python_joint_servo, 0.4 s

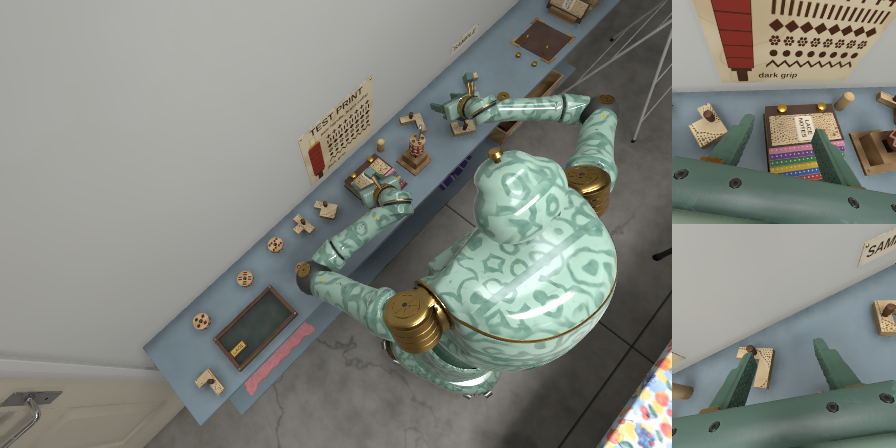R joints 69 65 -73 117 45 -72 -88, 589 -331 129, 79 -9 -61, -12 -99 0, 67. L joints 65 26 -75 127 53 -121 -65, 500 53 139, 78 -8 -62, -12 -99 -2, 67. Torso joints 280. Base. Camera 29 382 1182, 36 -15 -92, -57 -82 -9
right.servo_j([1.199, 1.138, -1.266, 2.035, 0.785, -1.264, -1.536])
right.gripper.move(0.067)
left.servo_j([1.139, 0.449, -1.311, 2.217, 0.931, -2.119, -1.129])
left.gripper.move(0.067)
torso.move(0.280)
base.move(0.000, 0.000, 0.000)

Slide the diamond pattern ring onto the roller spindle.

right.servo_j([1.200, 1.137, -1.266, 2.035, 0.786, -1.267, -1.535])
left.servo_j([1.063, 0.672, -1.231, 2.287, 0.930, -2.201, -0.989])
